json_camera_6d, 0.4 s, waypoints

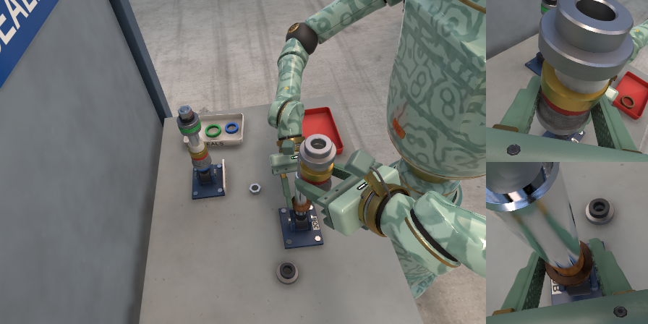R 140 93 783, 18 98 3, -98 18 1, 46. L 121 25 543, -47 -26 85, 81 -50 29, 50. Base. Camera 1562, -12 -63 -76
{"right": {"position": [0.140, 0.093, 0.783], "rotation": [-0.003, 0.029, -1.000, -0.984, 0.175, 0.008], "gripper": 0.046}, "left": {"position": [0.121, 0.025, 0.543], "rotation": [-0.346, -0.826, -0.445, 0.814, -0.500, 0.294], "gripper": 0.050}, "base": [0.000, 0.000, 0.000]}

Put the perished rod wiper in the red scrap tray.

{"right": {"position": [0.124, -0.004, 0.665], "rotation": [-0.002, 0.029, -1.000, -0.984, 0.177, 0.007], "gripper": 0.036}, "left": {"position": [0.122, 0.023, 0.541], "rotation": [-0.344, -0.825, -0.449, 0.814, -0.500, 0.295], "gripper": 0.039}, "base": [0.000, 0.000, 0.000]}
